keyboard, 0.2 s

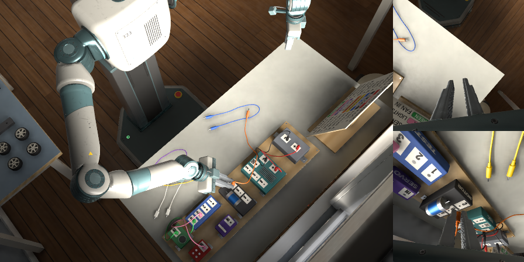R 19 1499 402, 59 81 -2, 4 0 100, 11. L 276 1377 955, 0 100 0, 4 0 100, 21. Base. Camera 1589, -7 92 39, 100 7 0

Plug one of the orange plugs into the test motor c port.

R> d1 f4 x11
